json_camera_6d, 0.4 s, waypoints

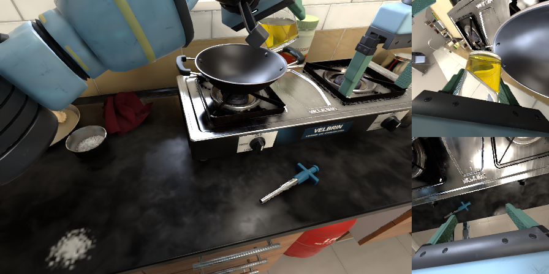R 307 -96 355, 1 71 70, 98 -15 14, 110. L 149 -233 397, 70 -5 71, -71 4 70, 67. Base. Head -12 45. Camera 1232, 0 -71 -71
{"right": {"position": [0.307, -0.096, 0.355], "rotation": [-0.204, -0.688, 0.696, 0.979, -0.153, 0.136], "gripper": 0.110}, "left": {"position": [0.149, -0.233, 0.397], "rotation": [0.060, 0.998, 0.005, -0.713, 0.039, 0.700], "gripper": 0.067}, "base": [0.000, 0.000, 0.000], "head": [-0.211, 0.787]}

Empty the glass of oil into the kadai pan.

{"right": {"position": [0.307, -0.096, 0.355], "rotation": [-0.204, -0.688, 0.697, 0.979, -0.153, 0.136], "gripper": 0.110}, "left": {"position": [0.152, -0.239, 0.395], "rotation": [0.292, 0.939, -0.184, -0.627, 0.333, 0.704], "gripper": 0.059}, "base": [0.000, 0.000, 0.000], "head": [-0.209, 0.786]}
